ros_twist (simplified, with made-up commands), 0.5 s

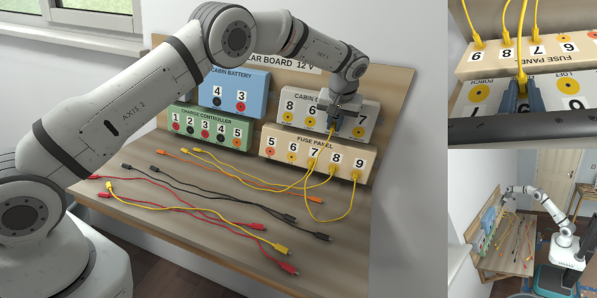R 793 -280 208, 42 7 -90, -14 99 1, 15. Camera -70 -435 547, 75 47 -48, 55 -83 6

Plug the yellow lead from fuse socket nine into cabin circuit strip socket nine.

twist: {linear: {x: -0.002, y: -0.001, z: 0.002}, angular: {x: 0.00, y: 0.00, z: 0.02}}
gripper: {position: 0.025}
